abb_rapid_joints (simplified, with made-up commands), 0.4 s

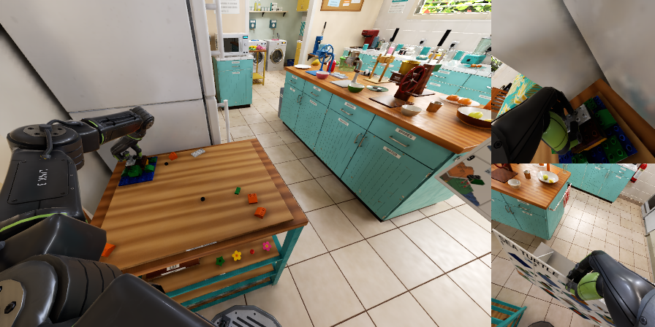R joints 134 52 -87 46 -104 112 -128, 477 -503 1289, 7 41 -91, 54 -78 -32, 0, tips 16 40 125, 22 54 126, 4 53 126, -13 50 122, -27 49 108. L joints 102 66 -124 54 71 -92 116, 396 700 904, -3 5 -100, 61 -79 -6, 8, tips 17 -31 106, 18 -62 108, 6 -44 68, -10 -41 60, -22 -40 54. Torso joints 384. Base. Head 24 41. Camera 99 33 1361, 69 30 -66, 40 -92 0
T_ROB_R: MoveAbsJ [133.6,51.8,-86.6,45.6,-103.7,112.3,-128.4], v10, fine, tool0;
T_ROB_R: g_MoveTo 0.0;
T_ROB_R: Set_thumb [15.6,40.2,124.6];
T_ROB_R: Set_index [22.2,53.6,126.2];
T_ROB_R: Set_middle [3.8,53.2,125.7];
T_ROB_R: Set_ring [-13.5,50.4,121.7];
T_ROB_R: Set_little [-27.4,48.9,108.4];
T_ROB_L: MoveAbsJ [102.2,65.8,-123.8,53.7,70.7,-91.7,116.4], v10, fine, tool0;
T_ROB_L: g_MoveTo 7.6;
T_ROB_L: Set_thumb [17.0,-30.7,105.9];
T_ROB_L: Set_index [17.8,-62.5,108.1];
T_ROB_L: Set_middle [6.1,-44.1,67.8];
T_ROB_L: Set_ring [-9.8,-41.2,60.4];
T_ROB_L: Set_little [-21.6,-40.5,54.2];
Set_torso [384.2];
Set_base [0.0,0.0,0.0];
Set_head [23.5,41.3];

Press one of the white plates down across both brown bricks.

T_ROB_R: MoveAbsJ [133.7,51.5,-86.7,45.3,-103.7,112.3,-128.4], v10, fine, tool0;
T_ROB_R: g_MoveTo 0.4;
T_ROB_R: Set_thumb [13.6,59.3,116.6];
T_ROB_R: Set_index [20.1,38.6,120.2];
T_ROB_R: Set_middle [4.1,51.0,124.7];
T_ROB_R: Set_ring [-12.6,46.9,120.1];
T_ROB_R: Set_little [-27.3,49.8,109.3];
T_ROB_L: MoveAbsJ [100.6,65.5,-123.6,52.9,71.3,-90.5,116.6], v20, fine, tool0;
T_ROB_L: g_MoveTo 0.0;
T_ROB_L: Set_thumb [18.0,-33.2,104.9];
T_ROB_L: Set_index [18.9,-56.5,106.1];
T_ROB_L: Set_middle [6.1,-44.6,64.2];
T_ROB_L: Set_ring [-9.8,-42.3,57.9];
T_ROB_L: Set_little [-21.6,-41.0,52.5];
Set_base [0.1,-0.1,0.0];
